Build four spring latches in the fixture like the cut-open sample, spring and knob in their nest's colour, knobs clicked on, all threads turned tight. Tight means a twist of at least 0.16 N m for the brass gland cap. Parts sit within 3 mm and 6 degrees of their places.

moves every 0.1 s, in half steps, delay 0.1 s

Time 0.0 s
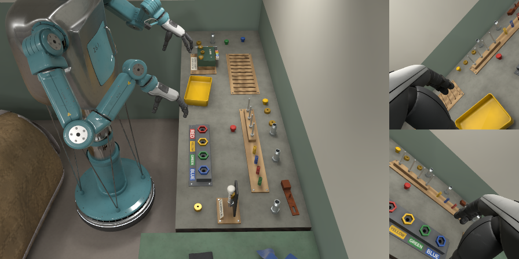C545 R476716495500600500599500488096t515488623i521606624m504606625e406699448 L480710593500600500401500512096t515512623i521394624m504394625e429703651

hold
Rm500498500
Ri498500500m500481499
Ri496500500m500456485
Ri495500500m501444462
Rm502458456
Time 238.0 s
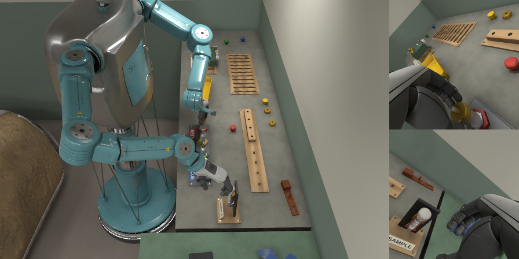C545 R515733419500600500597500474042t515518624i524575626m507576625e426660404 L507760531500600500475500403032t515477625i524430626m507430625e505685570

L502500496500504500500
L502500496500506500500t500495500i500507500m500505500
L500500498500510500500t500499499i500503499m500501499
L500500500500530500500t500493498i499505498m499503498
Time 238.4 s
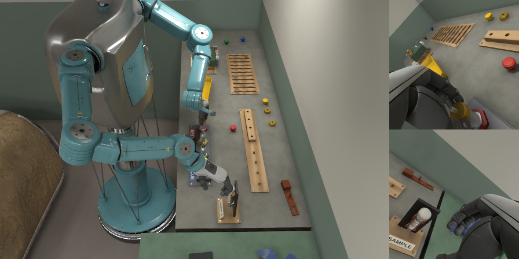C545 R515733419500600500597500474042t515518624i524575626m507576625e426660404 L508760530500600500472500404025t516474625i524434626m507434626e505684570

L500500500500556500500t501487497i499507498m499506498
L500502500500584500500t501483496i499509498m499507498
L500502500500604500500
L500502500500616500500i499510497m500507497e525458536
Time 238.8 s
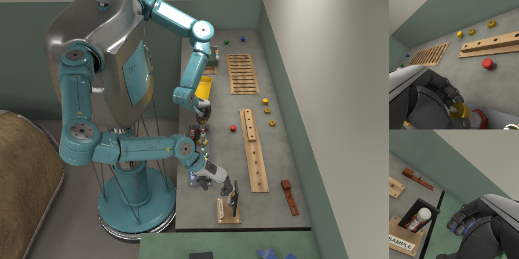C545 R515733419500600500597500474042t515518624i524575626m507576625e426660404 L508761530500600500432500426023t516472624i524435626m506434625e507681572

L500502500500618502500t500485496e523476562
L502502502500616502500i498509497e519492589
L502502502500614500500e517482587
L502500500500598498500
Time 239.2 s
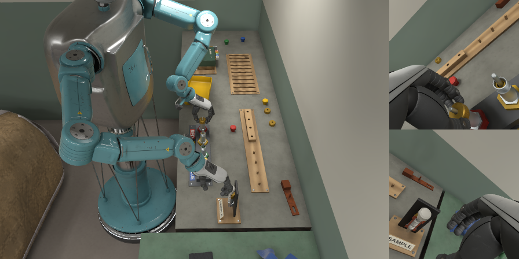C545 R515733419500600500597500474042t515518624i524575626m507576625e426660404 L507761530499600500400499501022t516472624i524436625m506435625e511675583

L502500500500574498500
L502500500500540500500
hold
L504500500498502500500t500487496i499507498m500505499
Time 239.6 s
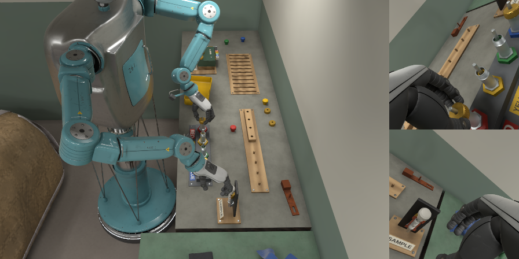C545 R515733419500600500597500474042t515518624i524575626m507576625e426660404 L507761530500600500411500545022t516472624i524436625m506435625e514669592

Lt499489497i499506498m500504499
hold
Lt500487496m500505498
L502502500500498500500t500493498i499503499m500502499
L502502500500496500500t501500500i500500501m500500501
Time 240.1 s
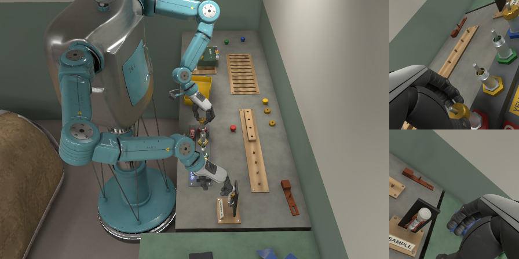C545 R515733419500600500597500474042t515518624i524575626m507576625e426660404 L507761530500600500411500545023t515473624i524436625m506435625e514669593

L502500500500492500500t500501500i500499500m500499500
L500500500500486500500t500501500i500498500m500498500
L500502500500472500500t500501500i500498500m500497500
L500500500500454500500t500502500i500497500m500497500
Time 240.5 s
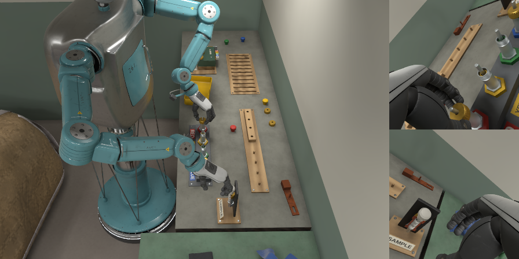C545 R515733419500600500597500474042t515518624i524575626m507576625e426660404 L508761530500600500408500540026t516475624i524435626m506434625e513670592

L500500500500430500500t500503500i500497500
L500500500500406500500
L498500502502392500500t500501500i500497500m500499500
L498498502502388500500t500499500
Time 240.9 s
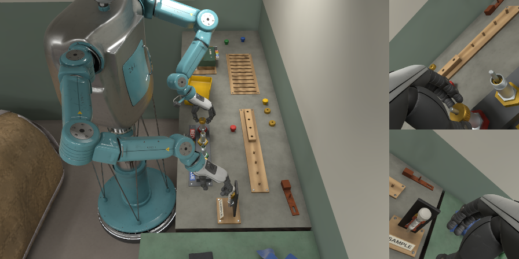C545 R515733419500600500597500474042t515518624i524575626m507576625e426660404 L508761530500600499400500493032t515478624i524431626m506431625e511678586

L498500502500386500500e472544450
L498500502500386500500e478520448
L498500500502398500500e488492447
L500498498502416500500e495482458
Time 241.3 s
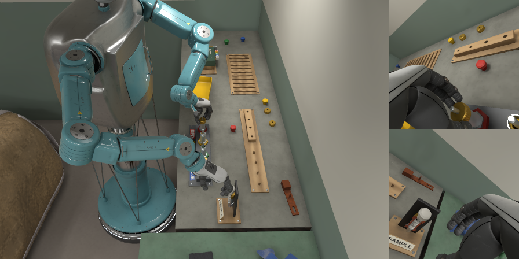C545 R515733419500600500597500474042t515518624i524575626m507576625e426660404 L507761531500600500437499423033t515477624i524429626m506430625e505687576

L502498498500444500500
L500500500500474500500e499496490
hold
hold
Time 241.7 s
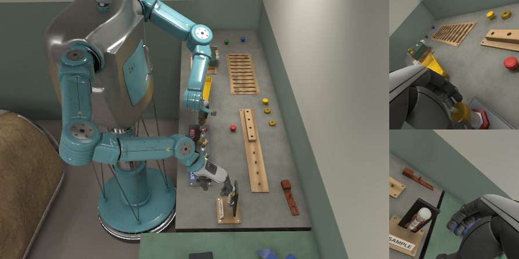C545 R515733419500600500597500474042t515518624i524575626m507576625e426660404 L507760531500600500475500403033t516477624i524429626m506430625e505685570

hold
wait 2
L500500500500502500500t500495500i500506500m501505500
L500500500500504500500
L500500500498506500500t500495500i500506500m500505500
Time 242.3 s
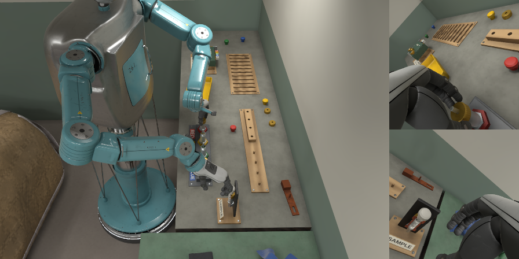C545 R515733419500600500597500474042t515518624i524575626m507576625e426660404 L507760531500600500474500403031t516476624i524430626m506431625e505684570

L500500500500510500500t500501500i500507500m500505500
L500500500500530500500t500497499i499503499m500502499
L500500500500554500500t500490497i499505498m500503498
L500502500498584500500t501483495i498506497m500505497
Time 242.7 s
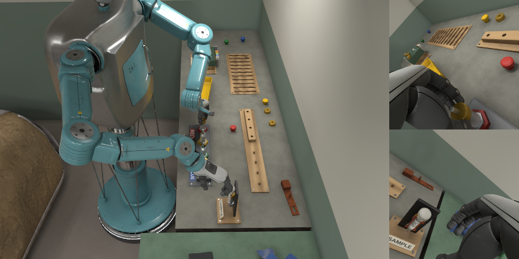C545 R515733419500600500597500474042t515518624i524575626m507576625e426660404 L507760531500600500464500407025t516475625i524436626m507436626e505683571

L502502500500606500500t500483496i499507498
L502502500500616500500i499508498m499506498e523460534
L500502502500616500500t500485496e521478561
L500502502500616500500e517494587
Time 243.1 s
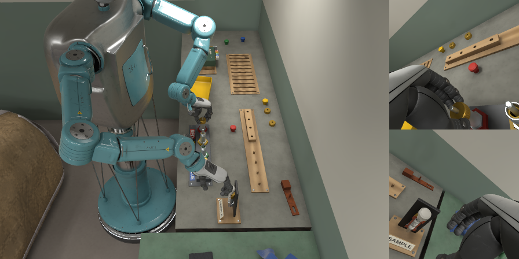C545 R515733419500600500597500474042t515518624i524575626m507576625e426660404 L508761531500600500413500451022t515473624i524436625m506435625e509676575

L502502502500614500500m500506498e517482587
L502500500500598500500
L502500500500574500500
L500500500500542500500
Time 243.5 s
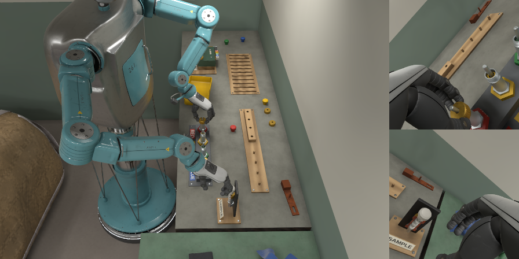C545 R515733419500600500597500474042t515518624i524575626m507576625e426660404 L507761531500600500404500528022t517473624i524435626m506436625e513672590

hold
Lt495485496
hold
hold
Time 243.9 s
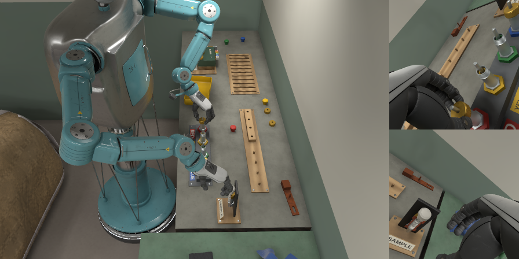C545 R515733419500600500597500474042t515518624i524575626m507576625e426660404 L507761531500600500410500545022t519473624i524435626m506436625e514669593

L500502500498506500500t496477492i498513495m500509496e499502510
L500502498500512500500t497469488i497517494m500513495e499504516
L500500500500510500500
L500500500t496468487i498518494m500513495
hold
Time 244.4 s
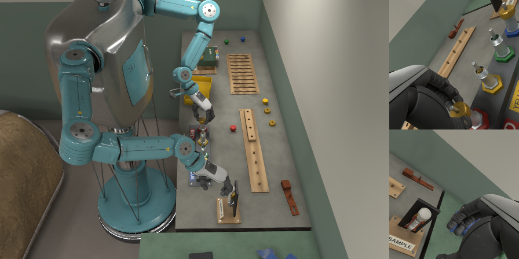C545 R515733419500600500597500474042t515518624i524575626m507576625e426660404 L507761531500600500413500549021t519472624i523435625m506437625e513669595

hold
hold
L500500498500500500500t497484495i498509497m500507497
L500500498500498500500t500501500i499500500m500501500
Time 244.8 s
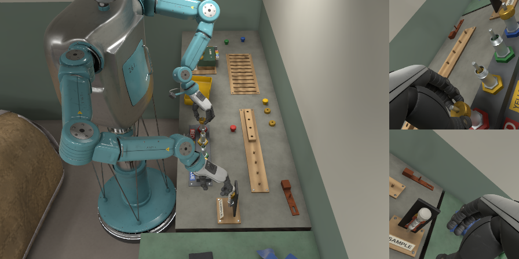C545 R515733419500600500597500474042t515518624i524575626m507576625e426660404 L507761531500600500413500549021t519472624i525435625m506437625e513669595

Li500499500m500499500
Lt500501500i500498500m500498500
Lt500501500i500498500m500498500
L500498500t500502500i500497500m500497500
